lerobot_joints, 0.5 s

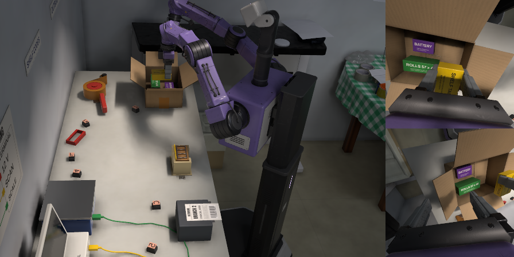R joints 108 25 88 34 -15 -133 29, 642 -247 1045, -5 35 -94, -57 76 31, 93. L joints 143 -13 36 66 16 -93 103, 518 -41 1010, 0 0 -100, -60 80 1, 54. Torso joints 640. Base. Camera -462 1522 1971, 38 -73 -57, -86 -51 7
{"right_j1.pos": 108.4, "right_j2.pos": 25.2, "right_j3.pos": 87.8, "right_j4.pos": 34.4, "right_j5.pos": -14.8, "right_j6.pos": -133.0, "right_j7.pos": 29.3, "right_grip.pos": 99, "left_j1.pos": 143.3, "left_j2.pos": -13.3, "left_j3.pos": 35.7, "left_j4.pos": 65.7, "left_j5.pos": 15.9, "left_j6.pos": -92.8, "left_j7.pos": 103.1, "left_grip.pos": 57, "t1.pos": 639.9, "forward.pos": 0.0, "left.pos": 0.0, "turn_left.pos": 0.0}

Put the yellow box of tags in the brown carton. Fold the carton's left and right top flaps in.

{"right_j1.pos": 108.5, "right_j2.pos": 25.1, "right_j3.pos": 87.8, "right_j4.pos": 34.0, "right_j5.pos": -14.7, "right_j6.pos": -133.3, "right_j7.pos": 28.9, "right_grip.pos": 99, "left_j1.pos": 135.4, "left_j2.pos": -13.9, "left_j3.pos": 34.9, "left_j4.pos": 73.9, "left_j5.pos": 3.5, "left_j6.pos": -73.9, "left_j7.pos": 99.9, "left_grip.pos": 46, "t1.pos": 639.4, "forward.pos": 0.0, "left.pos": 0.0, "turn_left.pos": 0.0}
